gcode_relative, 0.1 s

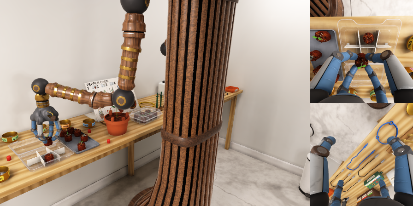R 280 -777 257, 1 0 -100, 100 -7 1, 195, tips 0 -110 179, 109 0 179, 0 109 179, -109 0 179. L 421 558 105, -1 0 -100, -69 72 1, 39, tips 0 30 178, 30 0 178, 1 -29 179, -29 0 179. Base. Camera -740 989 702, 64 -70 -33, -73 -68 3

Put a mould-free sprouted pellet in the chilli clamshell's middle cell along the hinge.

T2 G91 G1 X1.5 Y8.1 Z-3.8 A0.0 B0.0 C0.0 S24.2
